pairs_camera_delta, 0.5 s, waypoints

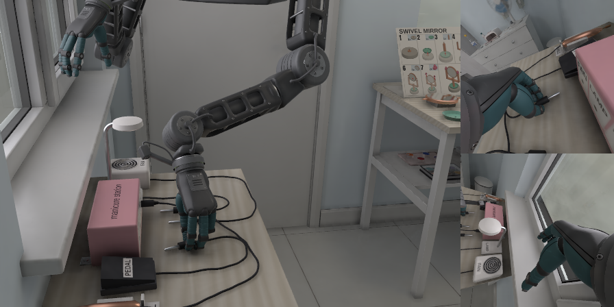R -331 -208 1117, -1 92 39, -47 34 -82, 96, tips 15 -12 123, 21 106 124, 4 106 125, -13 107 122. L -80 174 936, -8 94 33, -46 -33 83, 14, tips 15 -31 124, 24 -60 125, 6 -61 125, -10 -40 66. Camera 539, 1 -92 -39

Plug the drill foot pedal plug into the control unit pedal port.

R: position x=+0 y=+0 z=+1 | L: position x=-1 y=+1 z=+3 rotation rx=+0.1 ry=+0.2 rz=+0.1 grip=-2 thumb thumb_x=+0 thumb_y=+1 thumb_z=+0 index index_x=+0 index_y=+0 index_z=+0 middle middle_x=+0 middle_y=+8 middle_z=+0 ring ring_x=+0 ring_y=+0 ring_z=+0
